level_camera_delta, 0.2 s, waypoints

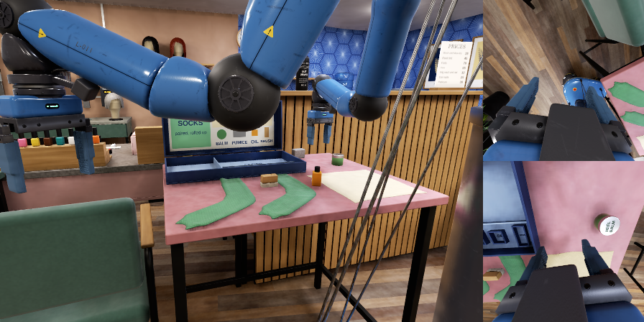R 315 195 1103, 0 100 -1, 91 1 41, 70. L -298 128 418, 0 100 0, 47 0 88, 94. Base. Camera 309, 0 25 97, 100 0 0

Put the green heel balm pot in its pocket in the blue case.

R546512524501508499500 L500500500 B500500500
